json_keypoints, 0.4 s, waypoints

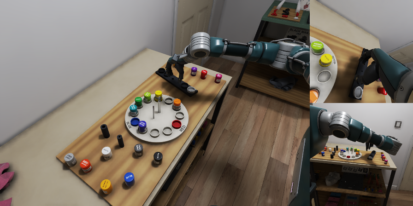R 561 -324 95, 0 0 -100, 95 -32 0, 48, tips 15 15 124, 23 78 126, 6 78 125, -10 40 65, -22 39 59. Base. Camera 233 289 609, 42 -57 -71, -82 -58 -1
{"arm": {"points": [560.9, -324.6, 214.6, 528.8, -313.3, 94.6, 593.2, -335.1, 94.5], "thumb": [14.6, 15.0, 124.2], "index": [23.4, 78.1, 125.5], "middle": [6.4, 77.8, 125.3], "ring": [-9.8, 40.4, 65.5], "little": [-21.6, 39.1, 58.9]}, "base": [0.0, 0.0, 0.000]}

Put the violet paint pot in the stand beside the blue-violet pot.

{"arm": {"points": [540.0, -484.8, 210.6, 514.3, -463.3, 90.5, 566.1, -507.1, 90.7], "index": [23.4, 78.6, 125.5], "ring": [-9.9, 40.4, 66.0], "little": [-21.4, 39.1, 58.9]}, "base": [-0.1, -0.1, 0.000]}
